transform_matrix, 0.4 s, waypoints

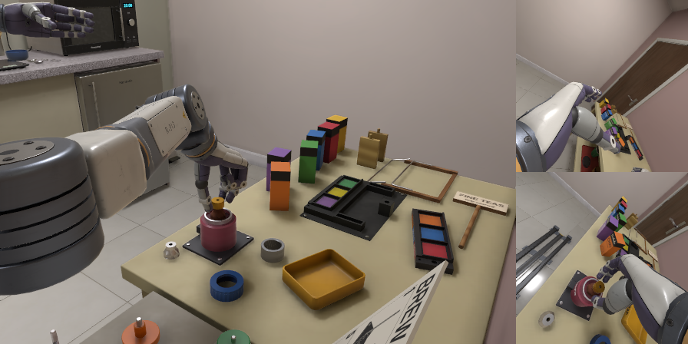R 546 -403 100, 0 0 -100, 100 -1 0, 34, tips 14 22 124, 24 71 126, 6 72 125, -9 40 66, -22 39 59. L 587 48 386, 28 -94 -17, -96 -27 -6, 96, tips 15 12 123, 21 -106 124, 4 -106 125, -13 -107 122, -28 -104 102. Camera 30 -847 471, 75 51 -42, 57 -82 2
right matrix: 0.006 1.000 -0.004 0.546 1.000 -0.006 -0.001 -0.403 -0.001 -0.004 -1.000 0.100; gripper: 0.034; thumb: 0.014 0.022 0.124; index: 0.024 0.071 0.126; middle: 0.006 0.072 0.125; ring: -0.009 0.040 0.066; little: -0.022 0.039 0.059
left matrix: -0.011 -0.960 0.280 0.587 -0.184 -0.273 -0.944 0.048 0.983 -0.062 -0.174 0.386; gripper: 0.096; thumb: 0.015 0.012 0.123; index: 0.021 -0.106 0.124; middle: 0.004 -0.106 0.125; ring: -0.013 -0.107 0.122; little: -0.028 -0.104 0.102

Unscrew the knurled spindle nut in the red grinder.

right matrix: 0.759 0.651 -0.002 0.547 0.651 -0.759 0.005 -0.403 0.002 -0.005 -1.000 0.101; gripper: 0.035; thumb: 0.015 0.022 0.124; index: 0.024 0.072 0.126; ring: -0.009 0.040 0.065; little: -0.021 0.039 0.059
left matrix: -0.011 -0.960 0.280 0.587 -0.184 -0.273 -0.944 0.049 0.983 -0.062 -0.174 0.386
